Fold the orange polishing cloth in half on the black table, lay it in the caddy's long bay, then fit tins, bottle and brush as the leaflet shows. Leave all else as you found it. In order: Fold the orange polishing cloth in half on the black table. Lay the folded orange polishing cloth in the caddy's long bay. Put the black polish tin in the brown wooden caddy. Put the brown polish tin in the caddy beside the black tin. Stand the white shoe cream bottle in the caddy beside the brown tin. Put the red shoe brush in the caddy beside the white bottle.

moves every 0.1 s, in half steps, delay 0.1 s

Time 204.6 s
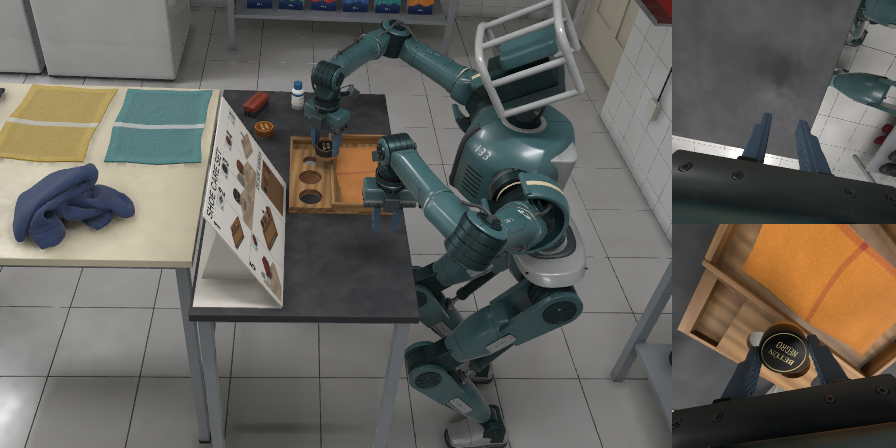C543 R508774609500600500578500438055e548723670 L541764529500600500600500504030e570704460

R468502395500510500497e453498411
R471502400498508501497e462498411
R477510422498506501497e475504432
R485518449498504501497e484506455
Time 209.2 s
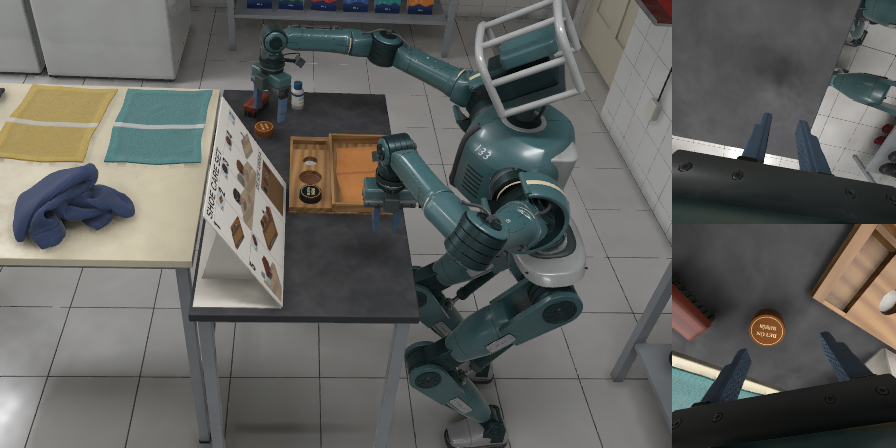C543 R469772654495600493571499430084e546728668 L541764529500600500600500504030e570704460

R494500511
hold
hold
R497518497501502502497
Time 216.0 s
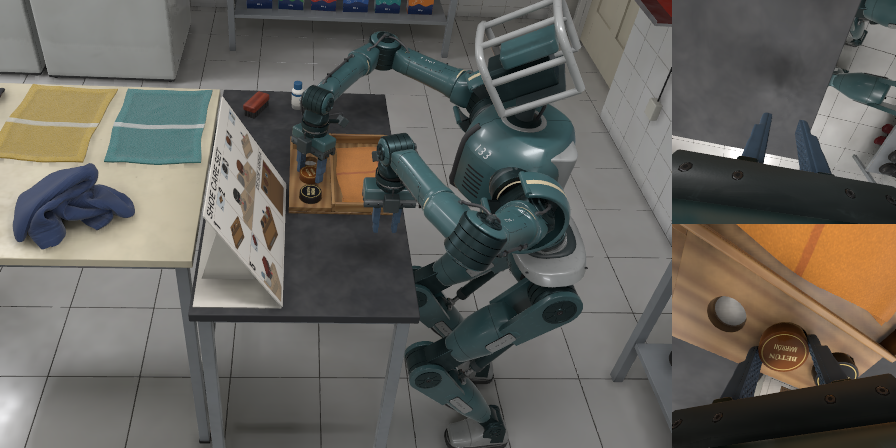C543 R500786602493599492574500433059e546730669 L541764529500600500600500504030e570704460

hold
hold
hold
R502476499
R500450503
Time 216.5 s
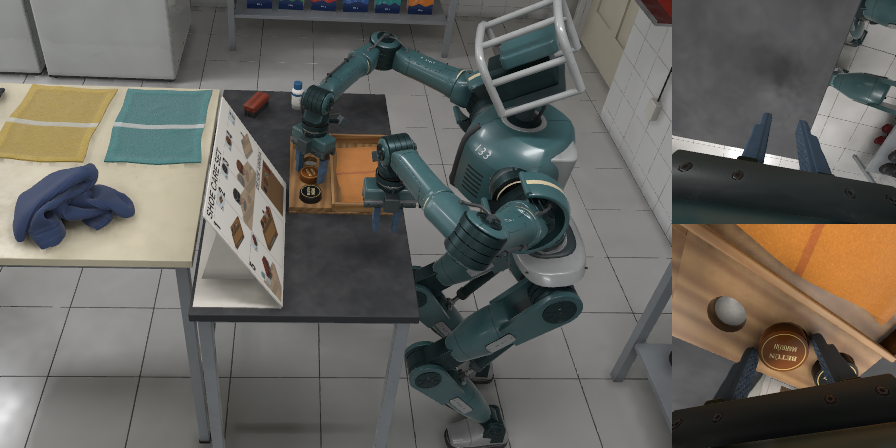C543 R500784602493599492574500433066e546729669 L541764529500600500600500504030e570704460

R499430520e512464508
R496426541502500499500
R493448570
R491476593502502499500
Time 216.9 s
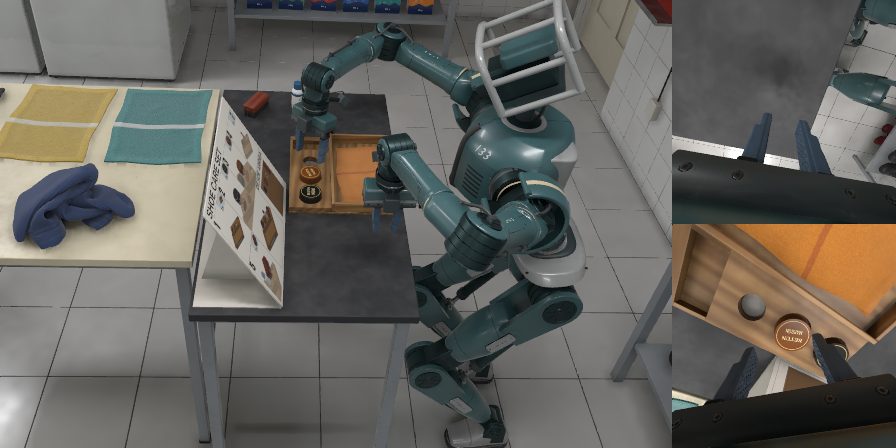C543 R499771610493600493574501433066e550723673 L542764529500600500600500504030e570704460

R489492606503502497500
R489494606
R489494606503502497500e533504538
R489494606503502497500e535496533
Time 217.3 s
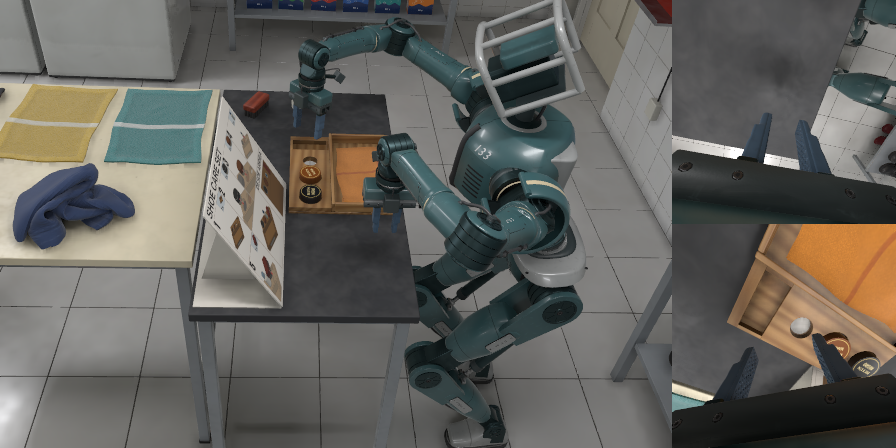C543 R496769633495600495573500432066e558725682 L541764529500600500600500504030e570704460

R488494604503502497500
R488494604
R491494604503500497500
R491494604503502497500
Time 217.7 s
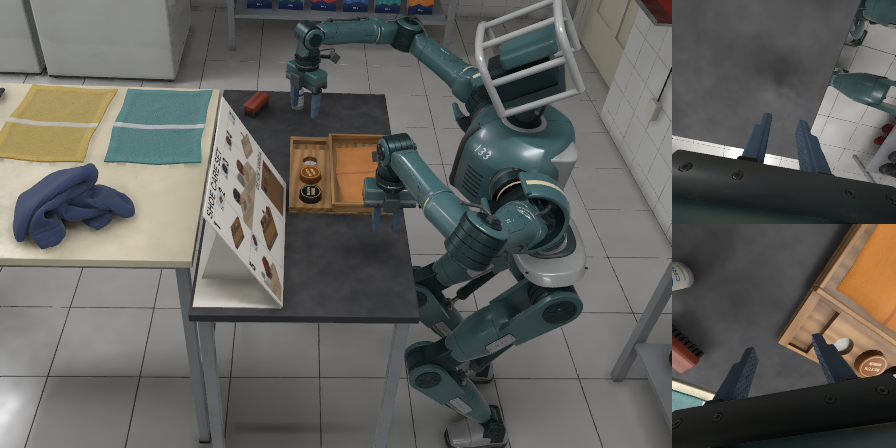C543 R494768655497600497573500431066e564726688 L541764529500600500600500504030e570704460

R489494606
R488494604503502497500e507498505
R488494604e503492500
R489492600504500499500
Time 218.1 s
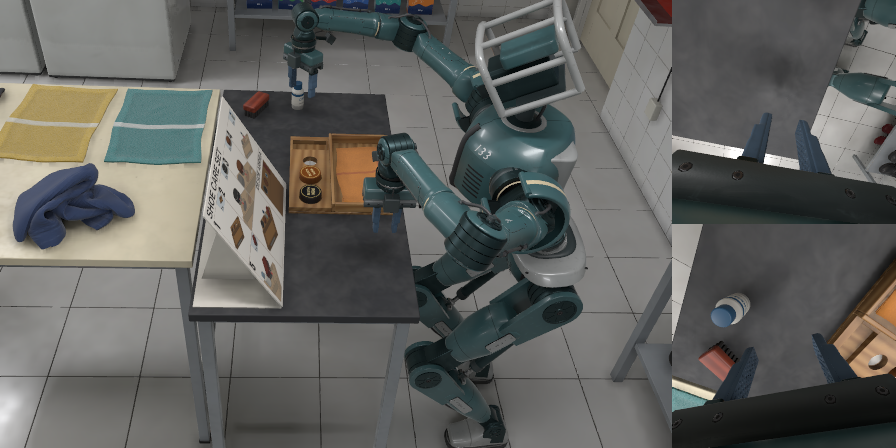C543 R491766678499600498571499430066e565726689 L541764529500600500600500504030e570704460

R491494590
R493496573503502500500
R495498542
hold
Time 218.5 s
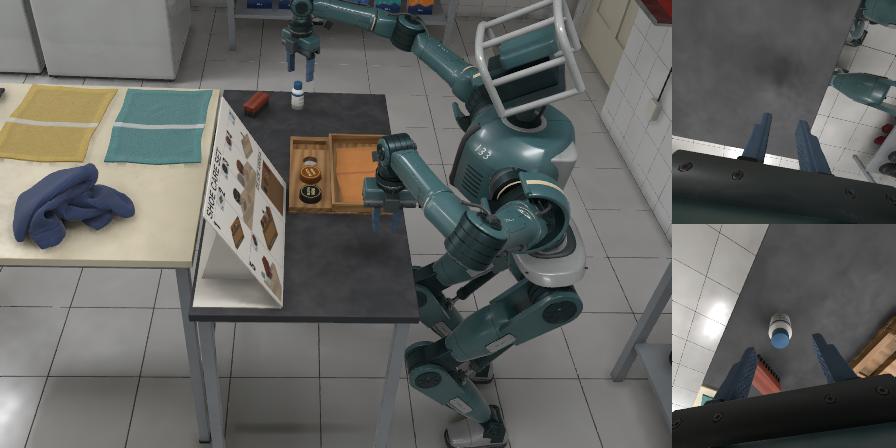C543 R490765694500600500571500429066e564726688 L541764529500600500600500504030e570704460

hold
hold
R496516495502500499497
R492532494502500499497
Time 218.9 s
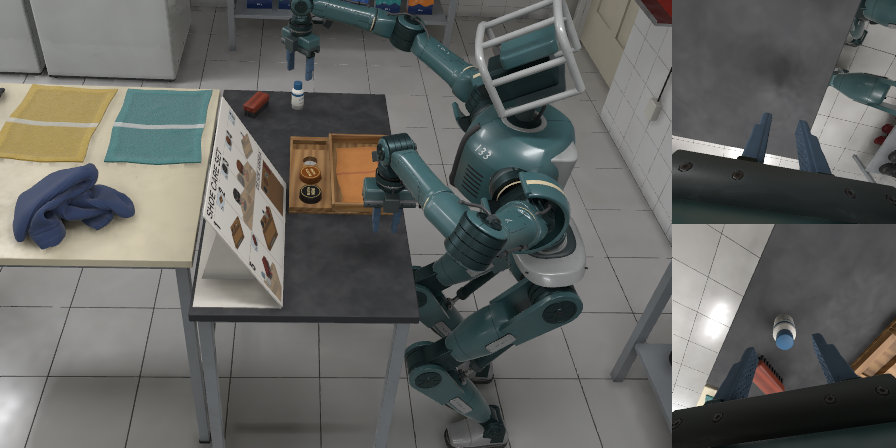C543 R490766693500600500571500429065e563726688 L542764529500600500600500504030e570704460

R492544494500500500497
R497548497500500500497
R502552499
R500552500500500500497
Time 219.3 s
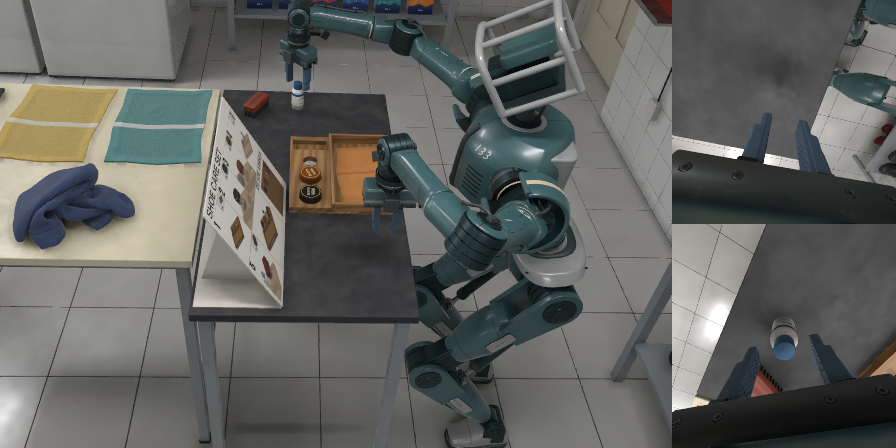C543 R489776692500600501571500430060e564730689 L542764529500600500600500504030e570704460

R500548500
R501542502500500500497e504510505
R501524502
R500508500500500500496
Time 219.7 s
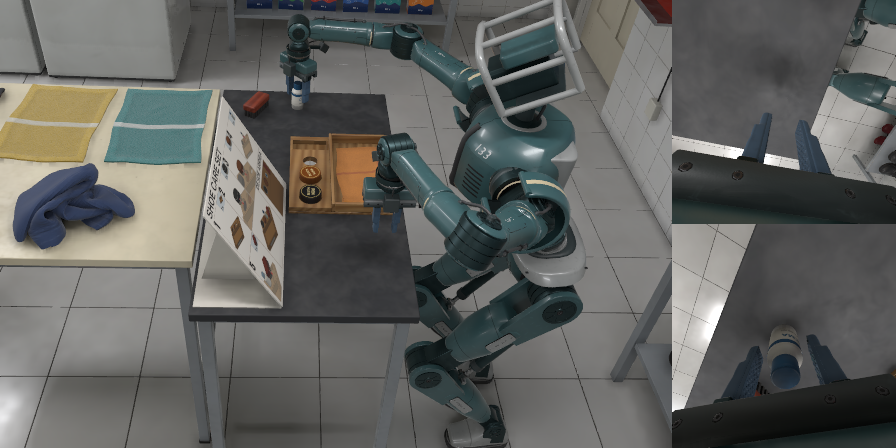C543 R489785693501600500571500430054e564733690 L541764529500600500600500504030e570704460

hold
R499500498500500500497
hold
R500498500500500500497
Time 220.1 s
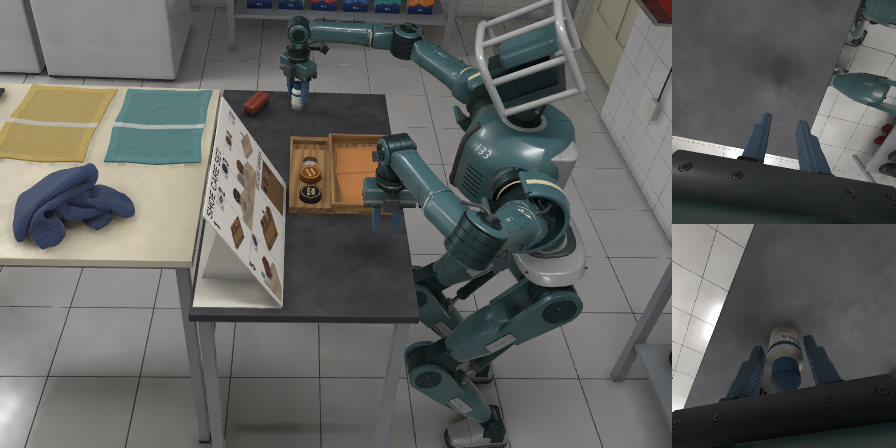C543 R489785692501600500571500430047e564733689 L542764529500600500600500504030e570704460

hold
R500500500498500501497
hold
R500500500500500500497
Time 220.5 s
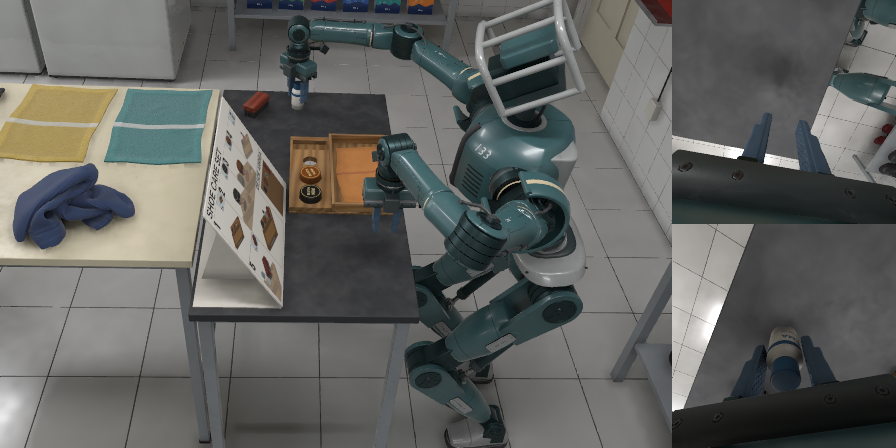C543 R489785692500600500571500430041e564733690 L542764529500600500600500504030e570704460

hold
R500500500500500500497
hold
R500500500500500500497
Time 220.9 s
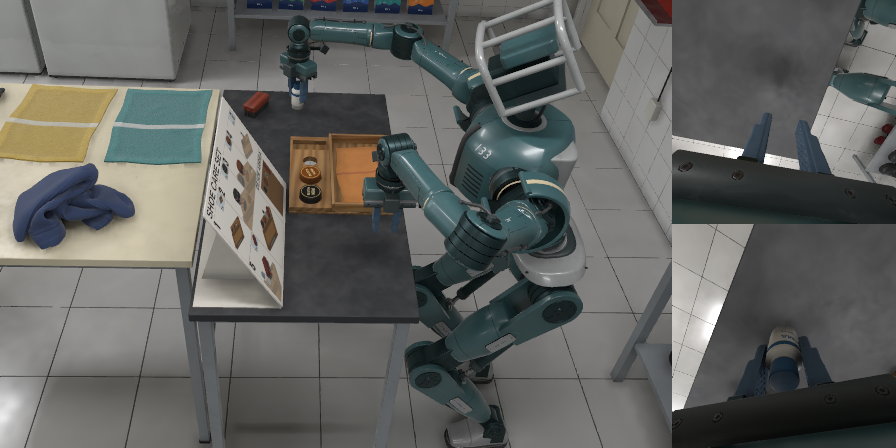C543 R489785692500600500571500430035e564733690 L541764529500600500600500504030e570704460

hold
R500500500500500500497
R500500500500500500497
R500500500500500500497
R500500500500500500497
R500500500500500500497
R500496500500500500497
R500474500500500500497
R500448494500500500497
R505436469500500500497
R510438438500498500497
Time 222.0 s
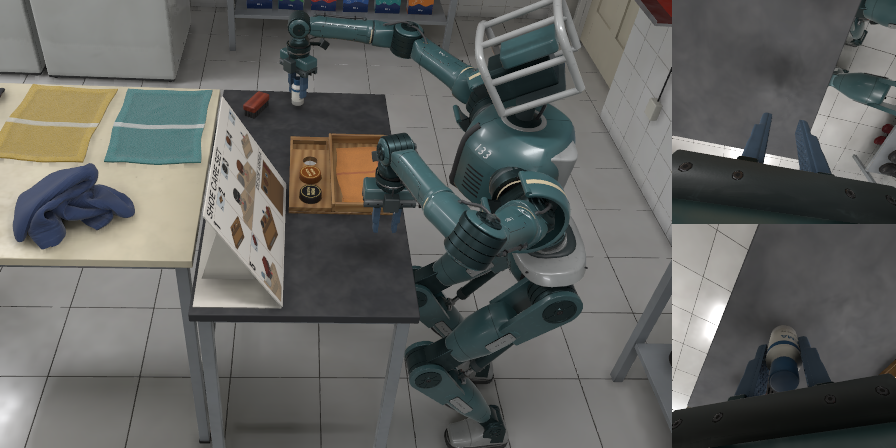C543 R489778691500600500571500430035e564730689 L541764529500600500600500504030e570704460

R513460412502498499497e504480499
R514486395502498499497e499484496
R516500388499498498497
R516500388499498498497
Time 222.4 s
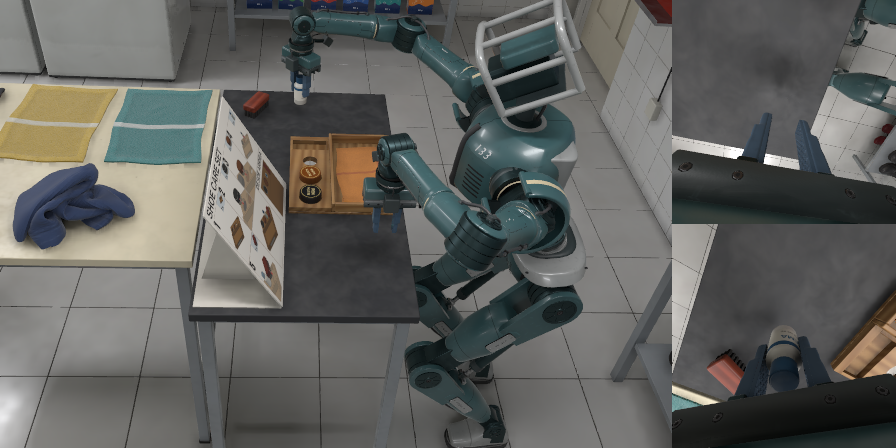C543 R492771672500600501572501431035e564727689 L541764529500600500600500504030e570704460

R516498388499498498497
R516500388500498500497
R516500388500498500497e473488473
R514500386
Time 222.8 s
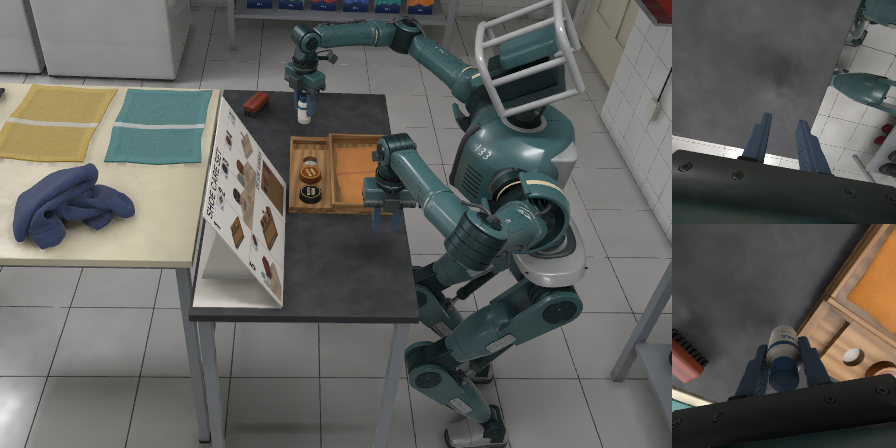C543 R495771647500600501573501432035e559726684 L541764529500600500600500504030e570704460

R514498389499498498497
R515502393499498498497
R512512417500500500497
R508518445500500500500
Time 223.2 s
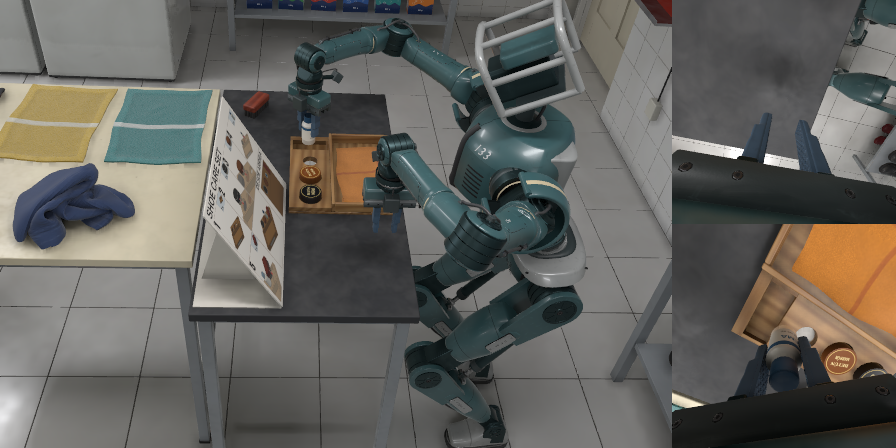C543 R499772624500600501574500433035e552725676 L541764529500600500600500504030e570704460

R503514473
hold
R500500500
hold
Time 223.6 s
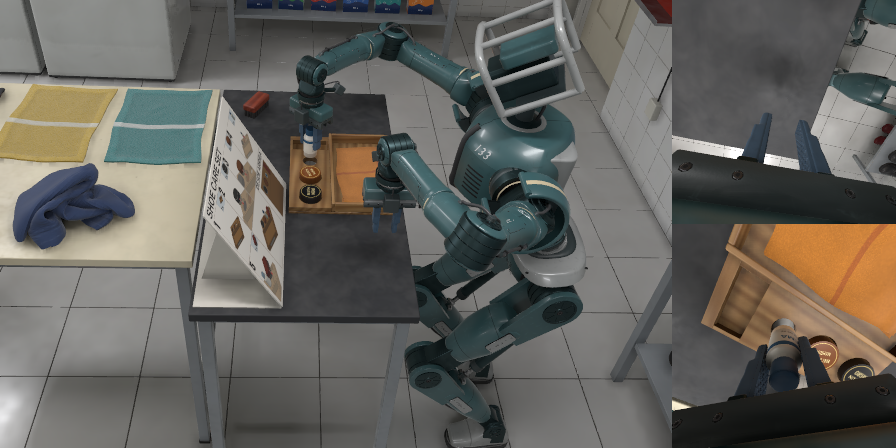C543 R499774619500600500574500433035e551725674 L541764529500600500600500504030e570704460

R500502500500500500497
R500512503500500500497
R500522503500500500497e503500503
R501524502e503500503
R500520500500500500497e500508503
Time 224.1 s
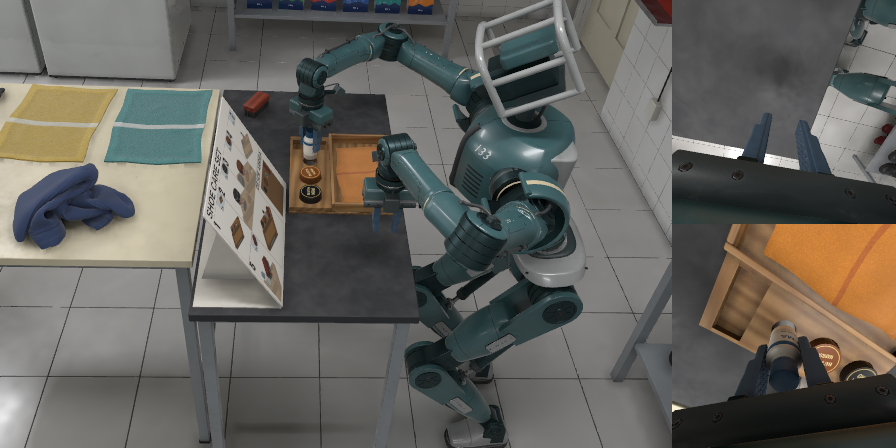C543 R499777619500600501574500433035e551726675 L541764529500600500600500504030e570704460

R500518500500500500497e500510503
R500518500
R500518500500500500497
R500518500500500500497
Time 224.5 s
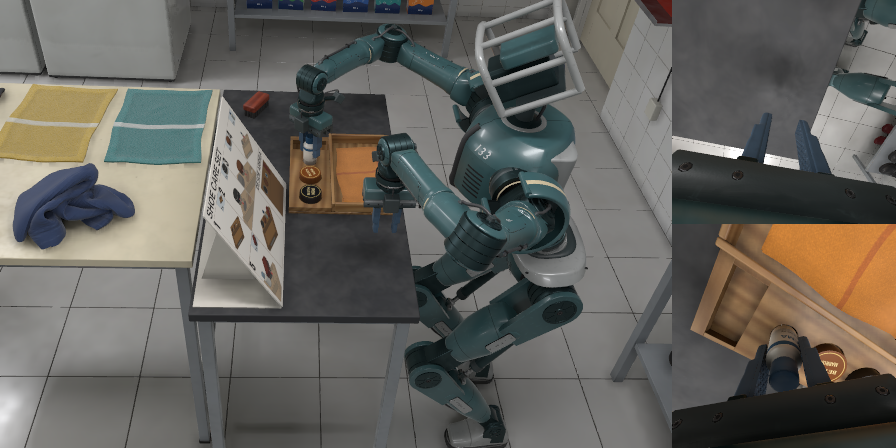C543 R499781619500600500574500433035e551728675 L541764529500600500600500504030e570704460

R501512502500500500497
hold
hold
R500502500500500500514
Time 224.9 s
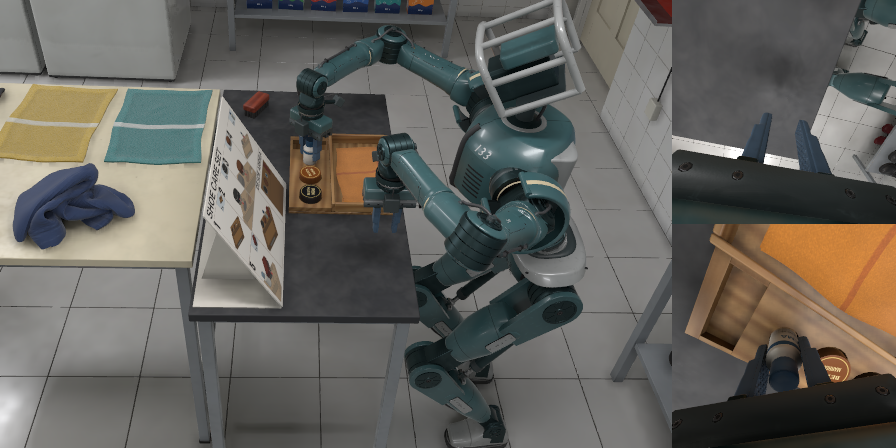C543 R499783619500600500574500433035e551728675 L542764529500600500600500504030e570704460

hold
R500500500
hold
hold
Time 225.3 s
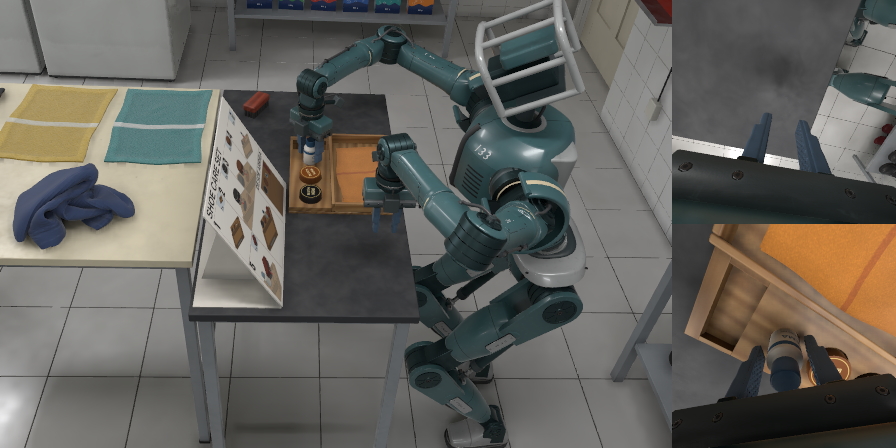C543 R499783619500600500574500433049e551728675 L541764529500600500600500504030e570704460

hold
R500478500
R500454500
R499428498
R500416500
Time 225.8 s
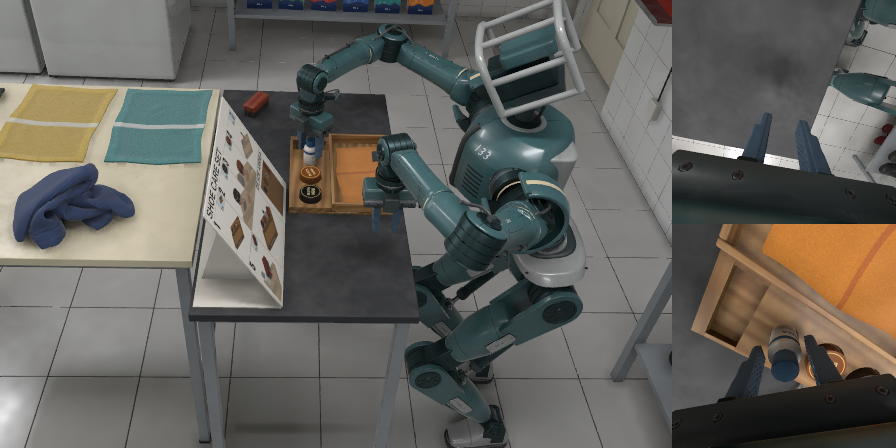C543 R499777619500600500574500433049e551725675 L541764529500600500600500504030e570704460

R500426500e503464492
R500446500
R500472500
hold
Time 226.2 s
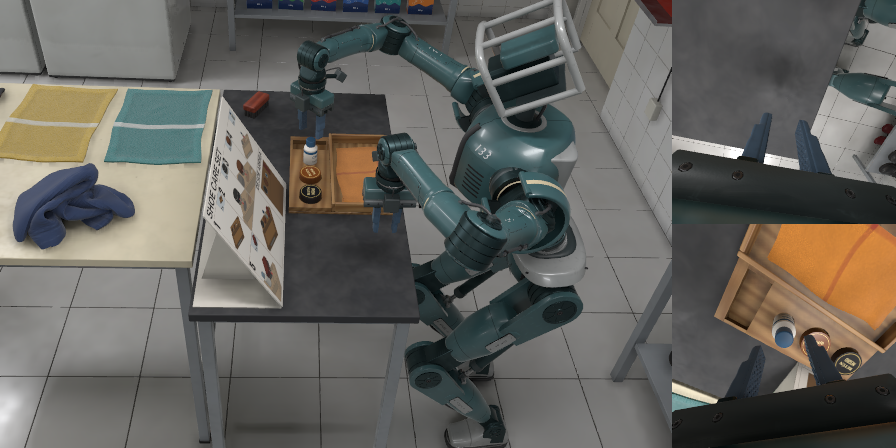C543 R499763619500600500574500432049e551720673 L542764529500600500600500504030e570704460

R500500500
hold
hold
B503495500
B509487500
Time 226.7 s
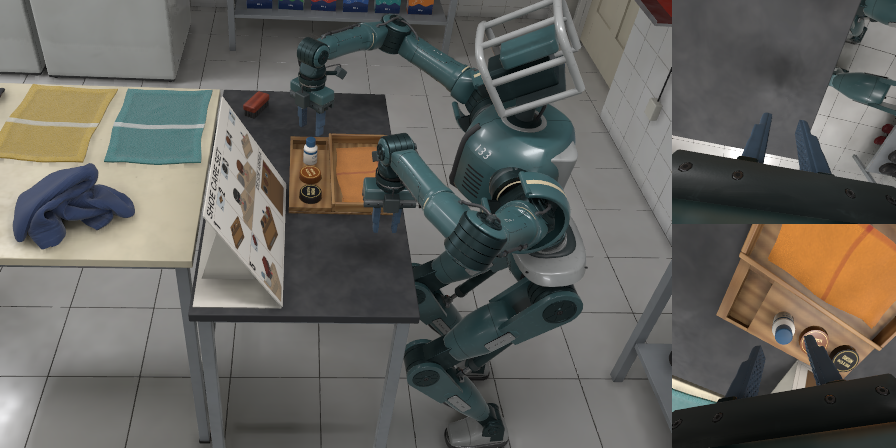C543 R499762620500600501574501432049e551720674 L541764529500600501600500504030e569704460

B516479500
B519475499
B517476499
B512482500
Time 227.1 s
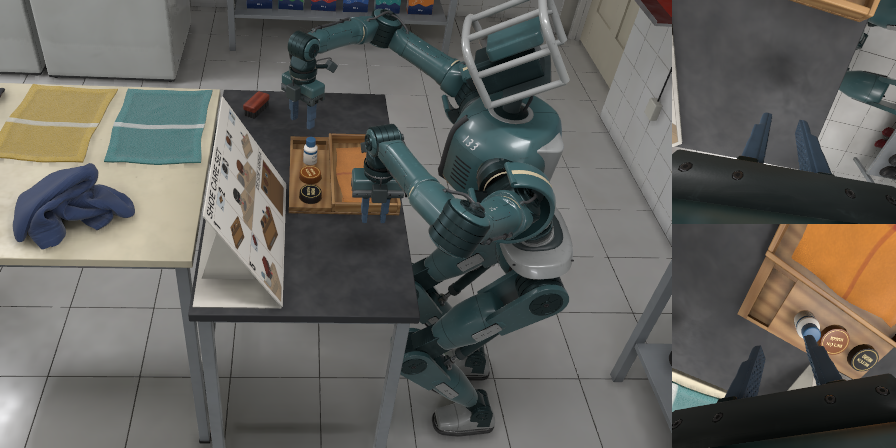C543 R492763630500600500574500432049e544720683 L534764539500600500600500504030e562704470

B506491500
hold
hold
hold
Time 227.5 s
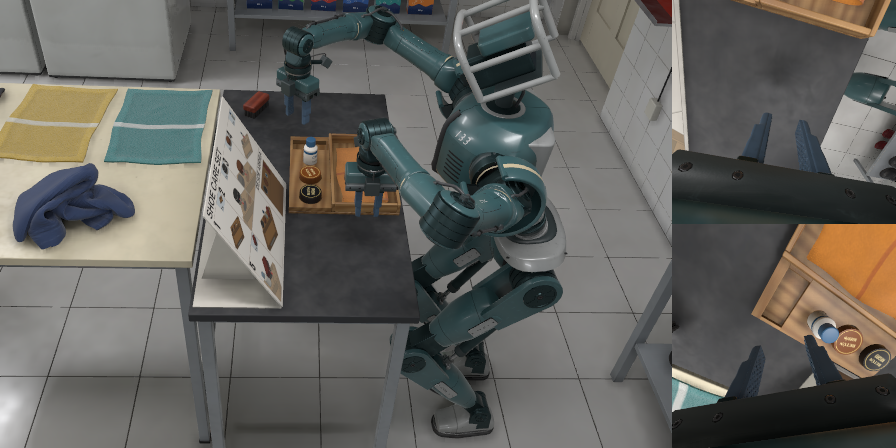C543 R490762632500600500574500432049e542720686 L532764541500600500600500504030e561704472

hold
hold
hold
R489504521497500503500
R477508544495500504505
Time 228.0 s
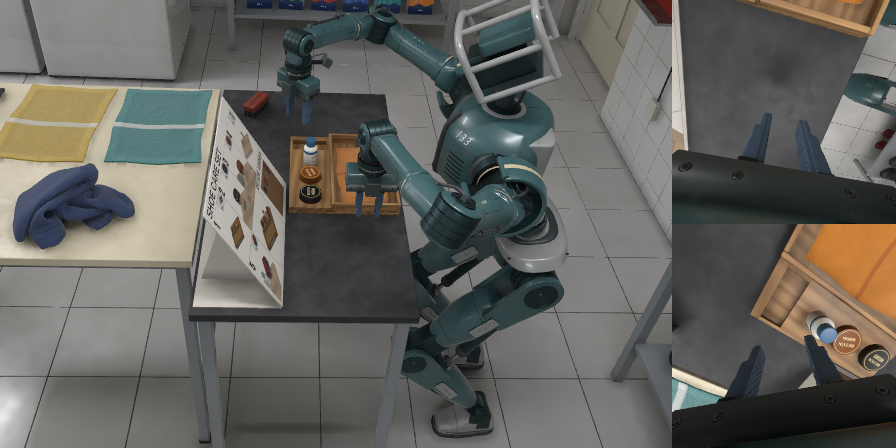C543 R490763633499600500574500432049e543720686 L533764541500600500600500504030e561704472

R467510566492500507500
R460512578491500508505
R456512584489500509500
R458514585489498509504e522516528
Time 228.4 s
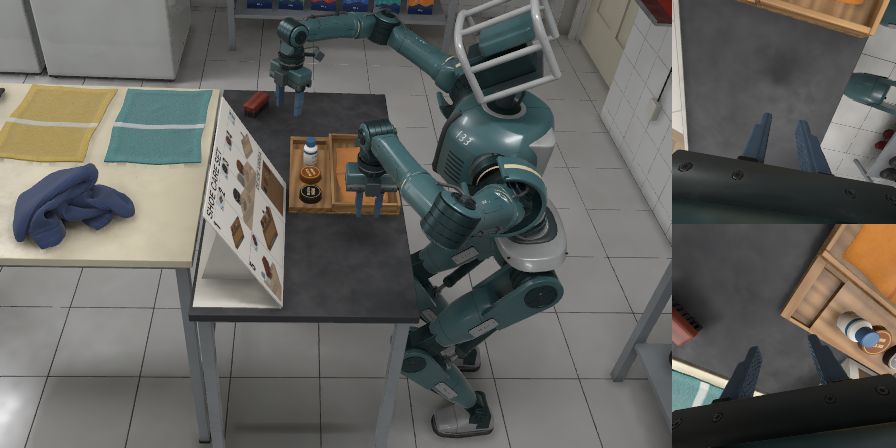C543 R482765649495600493574500432056e547724693 L532764541500600500600500504030e561704472

R456512584491498511500e520512523
R455512585491500511503e515512517
R455514585491500511500
R456514584491500511503
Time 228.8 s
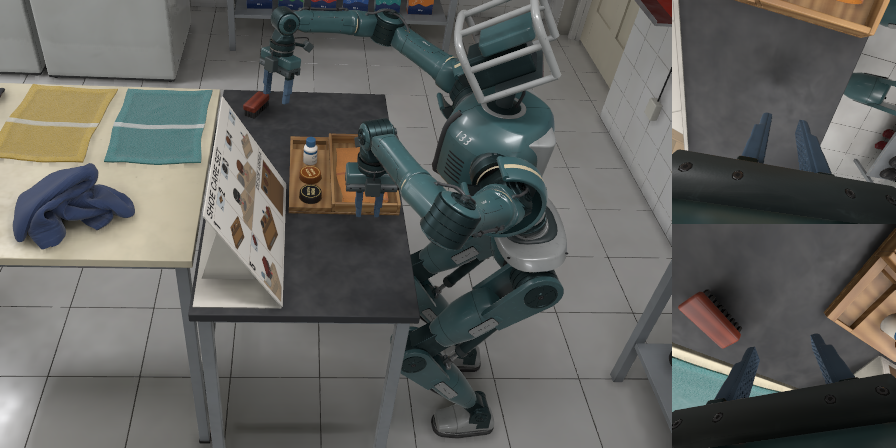C543 R472768667488598486575500433063e550727697 L532764541500600500600500504030e561704472

R458512585491500511500
R458512582491500508500
R463510570492500507500
R471508552495500507500
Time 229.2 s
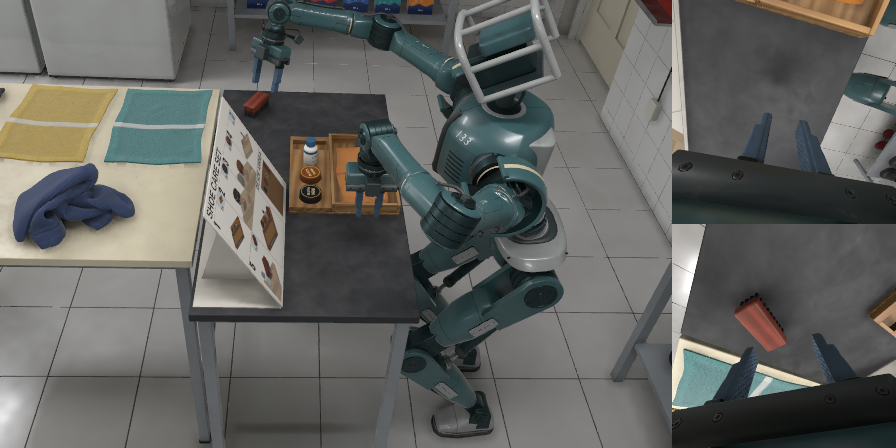C543 R463770685482596479575499434066e547730695 L532764541500600500600500504030e561704472

R484504530497500505500
R495500510500500503503
hold
hold
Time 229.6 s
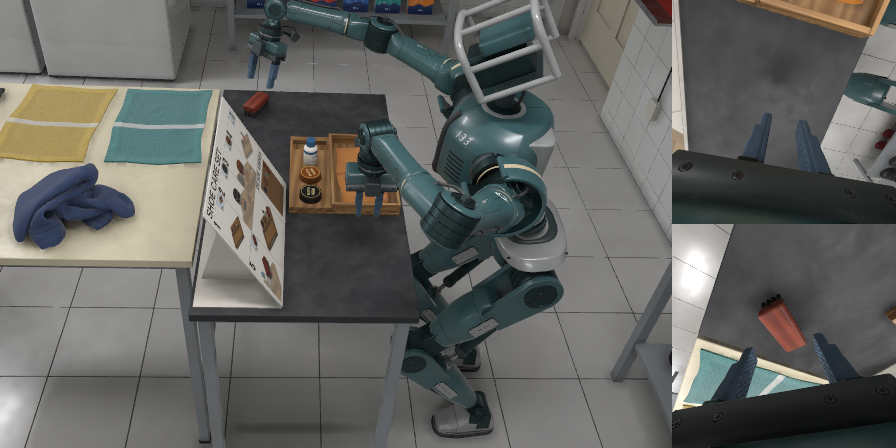C543 R461771688480595478575500434069e546731694 L532764541500600500600500504030e561704472

R499500498
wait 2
R500500500
hold
R500502500500498500496
R497510497500490500500
R493518492500482500497
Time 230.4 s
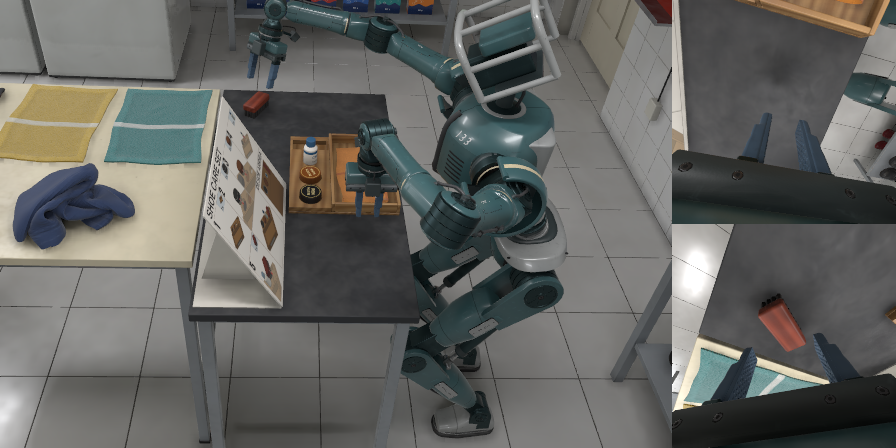C543 R461771688480596478576500435065e546731693 L533764541500600500600500504030e561704472

R491528489500472500497
R491536489500468500497
R491540489500472500497
R492542491500482500497
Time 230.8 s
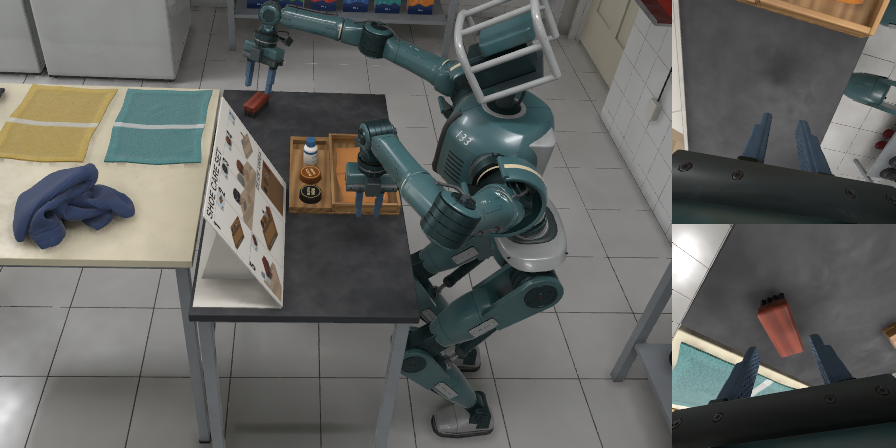C543 R459778686486596474587500451059e540734687 L532764541500600500600500504030e561704472

R495542491500492500497
R496542493500498500497
R497526497
hold
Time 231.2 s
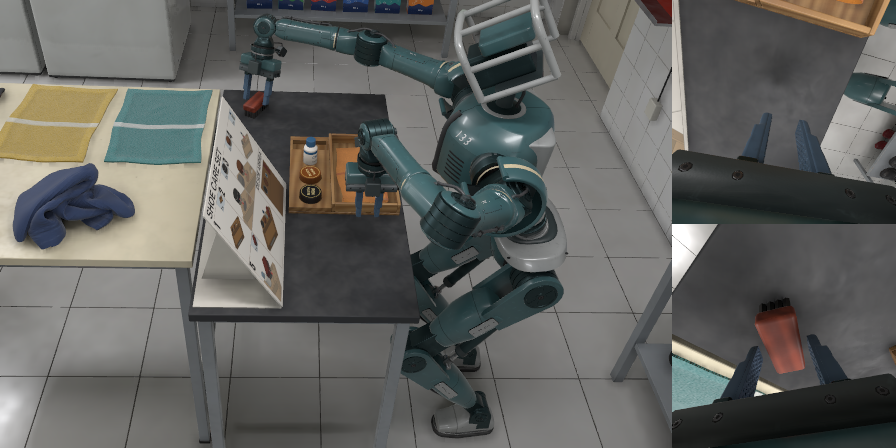C543 R458787684488596473590499457055e539738685 L532764541500600500600500504030e561704472

hold
R500500500500500500497
R500500500500500500497
R500500500500500500497
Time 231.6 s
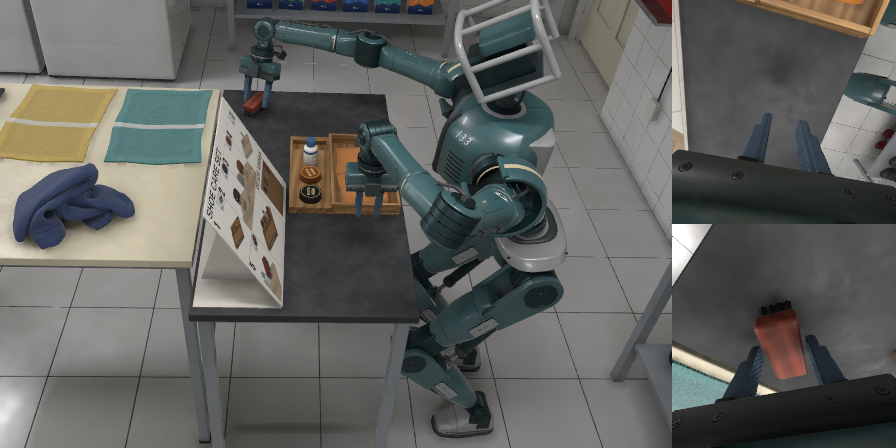C543 R458787684488595473590499457052e539738685 L532764541500600500600500504030e561704472

hold
R500500500500500500497
hold
R500500500500500500497
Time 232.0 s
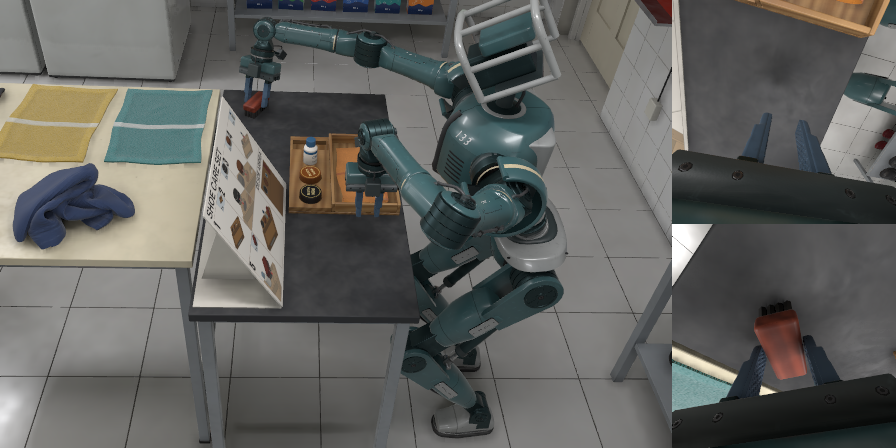C543 R458787684488595473590499457046e539738685 L532764541500600500600500504030e561704472

hold
R500500500500500500497
hold
R500500500500500500497
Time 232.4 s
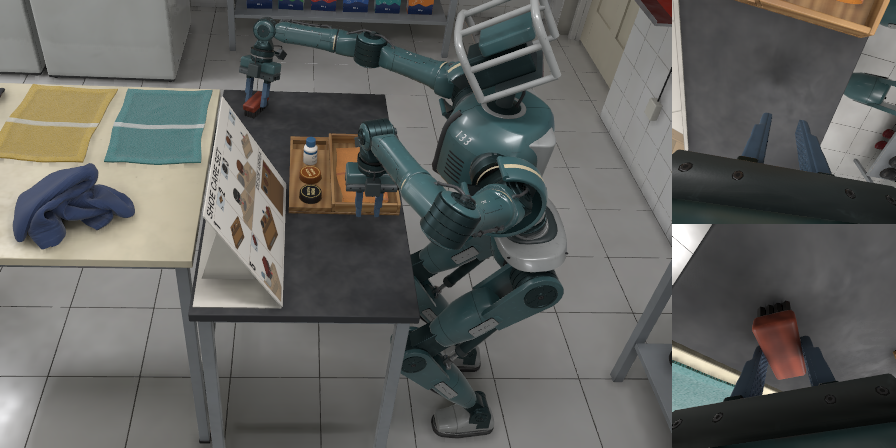C543 R458787684488595473590499457040e539738685 L532764541500600500600500504030e561704472

hold
R500500500500500500497
R500500500500500500497
R500500500500500500497
R500500500500500500497
R500500500500500500497
R500496500500500500497
R500474500500500500497
R500448497500500500497e503470497
R509434486500506500497e516462518
R520436474500516500497
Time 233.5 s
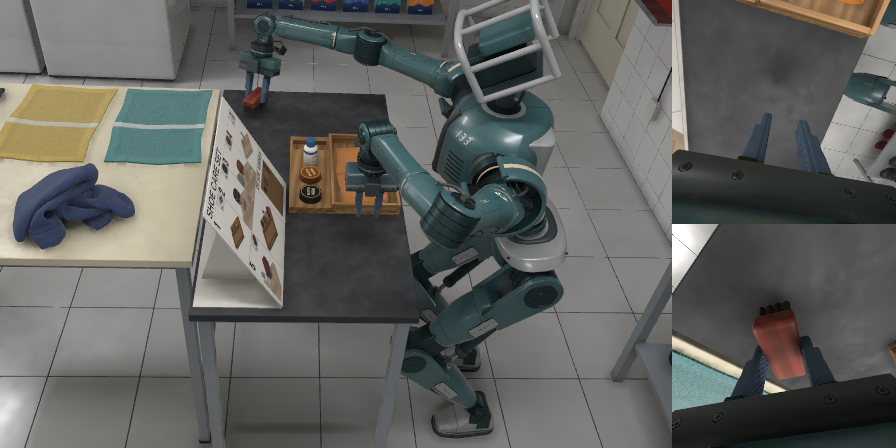C543 R458779684487596473590500456040e540733686 L532764541500600500600500504030e560704472

R534460462502526499497
R541482450502532499497
R545498445499536498497
R548500442499538498497
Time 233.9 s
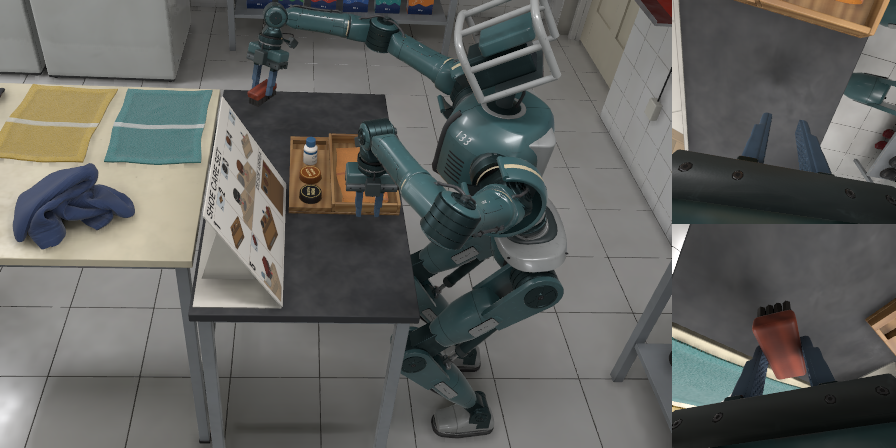C543 R466772675482596477579501439040e551731698 L532764541500600500600500504030e561704472

R548500442499538498497
R546500441499538498497
R546500441500538497497
R548500442500538497497
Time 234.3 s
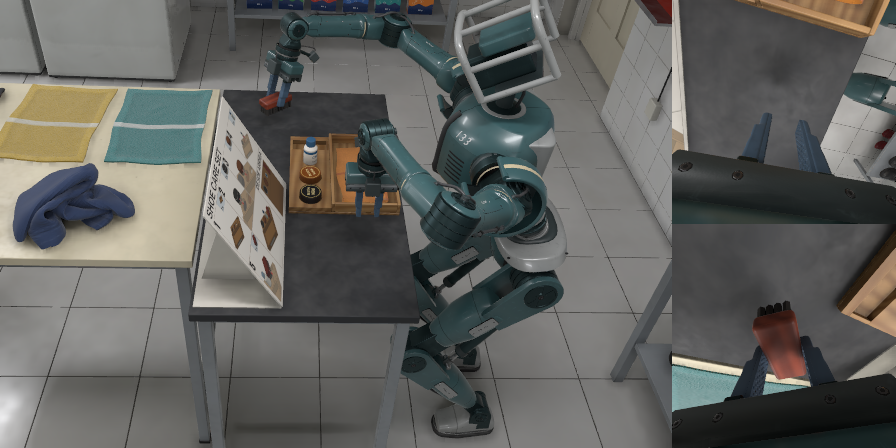C543 R476772663476595483559500419040e558731704 L532764541500600500600500504030e561704472

R549500444499538498497
R547500445500538500497e508486503
R546500443502538499497
R548500442500538497500
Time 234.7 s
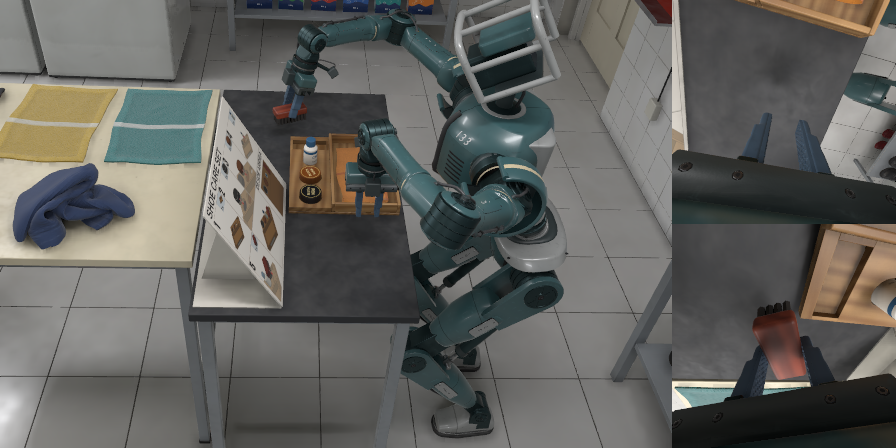C543 R486772651472595490534501406040e559728704 L532764541500600500600500504030e561704472

R544502448500538497500
R540504454500536500497
R531512462500526500497
R522518473499514498497
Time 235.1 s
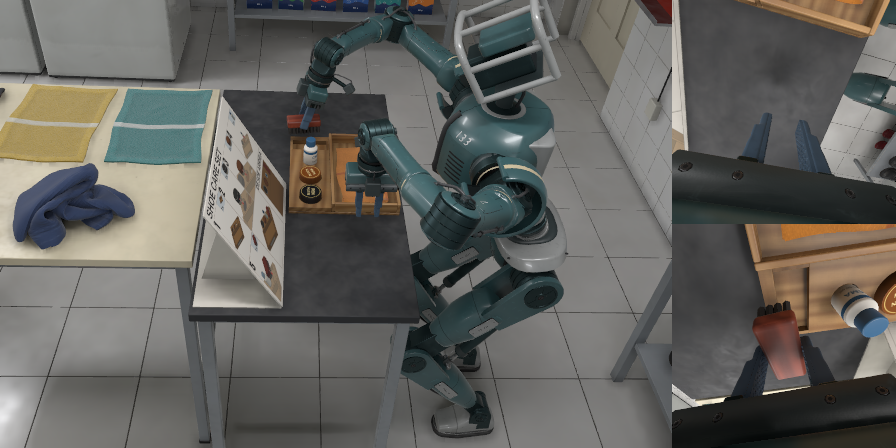C543 R495773640470595498509501400040e556727702 L532764541500600500600500504030e561704472

R512514487499506498497
R505506496500502500497
R500500500500500500497
R498500501499500498497
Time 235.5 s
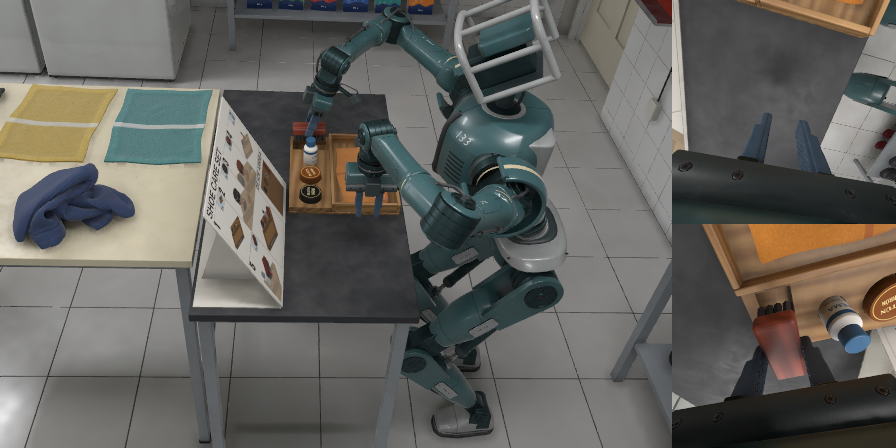C543 R498775637470595499504500400040e555727701 L532764541500600500600500504030e561704472

R498500501500500500497
R500500500500500500497
hold
R503510500500502500500
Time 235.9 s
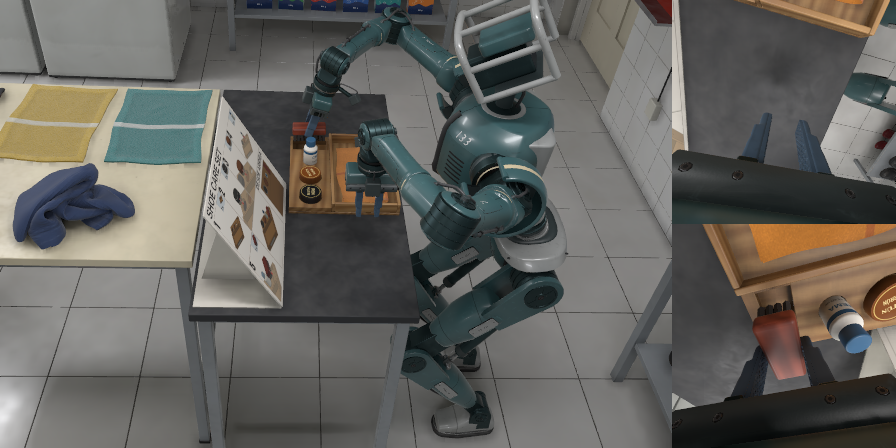C543 R497775637471596499504500400040e555727701 L532764541500600500600500504030e561704472

R504522502500502500497
R504526502500502500497
R503522500500502500497
R501520502500502500497
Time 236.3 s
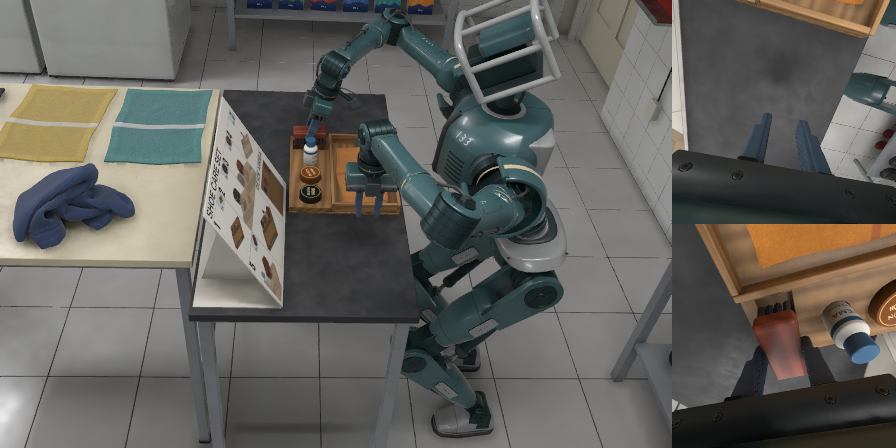C543 R498780637470596499503500400040e555729702 L532764541500600500600500504030e561704472

R500520500
R500520500500500500497
R500516500500500500497
R500510500
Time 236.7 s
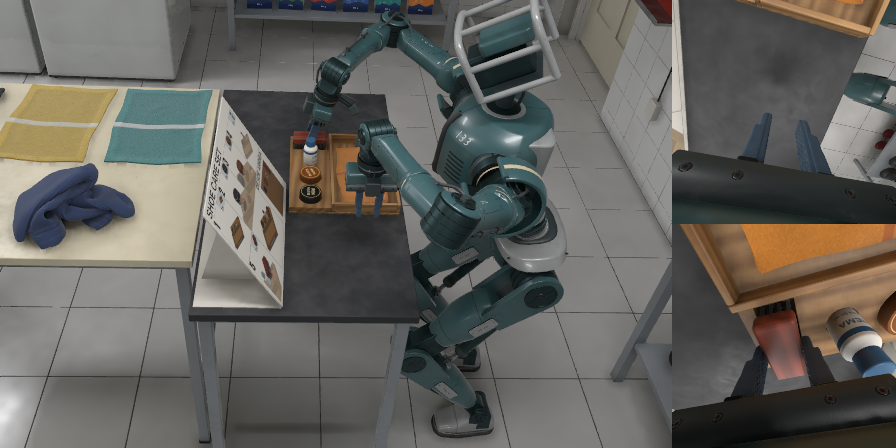C543 R498784637471596499502500400040e555731702 L532764541500600500600500504030e561704472

hold
hold
R500504500502498499513
R500502500
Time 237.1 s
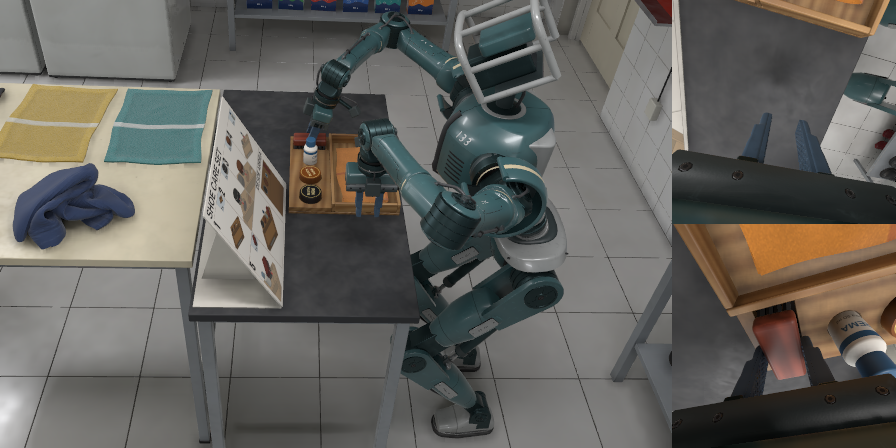C543 R498784637470595500502500400040e555731702 L533764541500600500600500504030e561704472

hold
hold
hold
hold
R500474500e503482500
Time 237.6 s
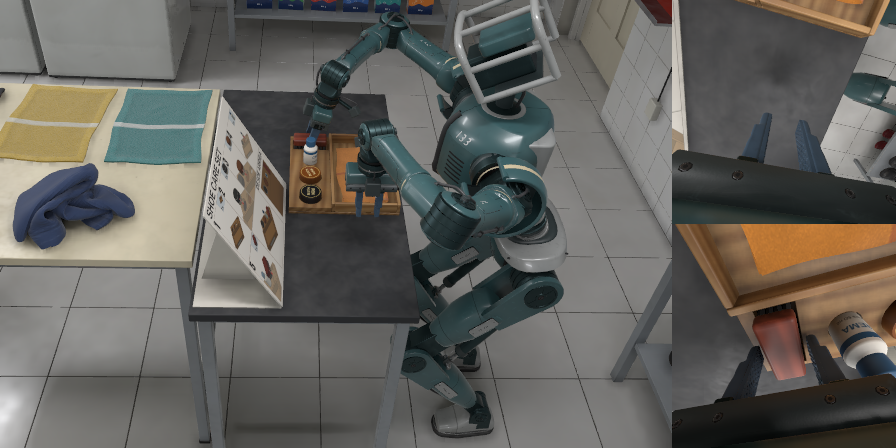C543 R498785637471596500503501400053e555731701 L532764541500600500600500504030e561704472

R503444500
R510416505
R523408514500500500508
R549422531
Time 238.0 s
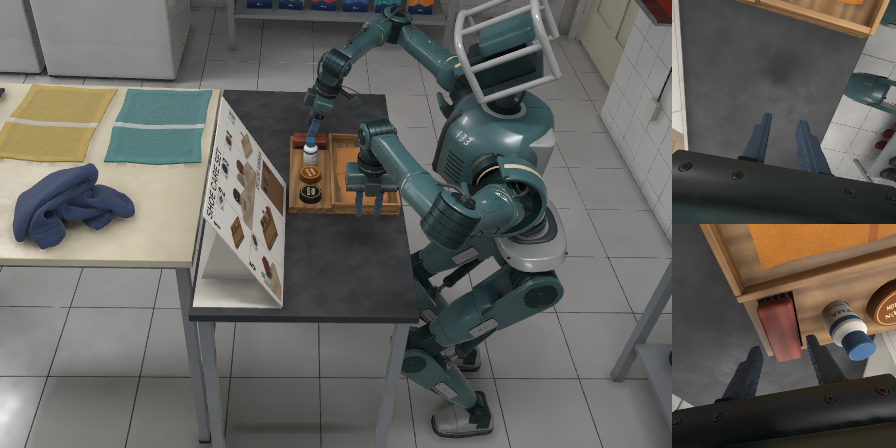C543 R499771638470596500503501400053e558725702 L532764541500600500600500504030e561704472

R574446547500500500512
R586462555
R587470557499500498504
R575476549
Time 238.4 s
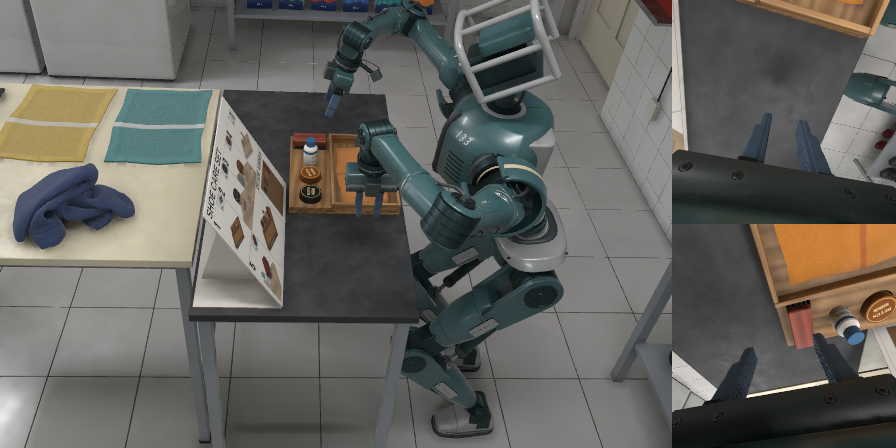C543 R515760648470595500502501400072e573726712 L533764541500600500600500504030e561704472

R559482536
R533492519
hold
hold
